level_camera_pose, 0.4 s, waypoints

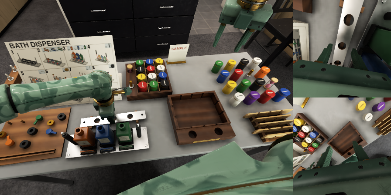R 265 275 401, -1 100 1, 92 1 -39, 59. L -149 532 274, 0 100 0, 15 0 -99, 54. Base. Head -22 55. Camera 585, 0 82 57, 100 0 0
R566569350499600501592501461059 L463633319500600500515500401054 B500500500 E500500

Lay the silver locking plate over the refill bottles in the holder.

L463640318
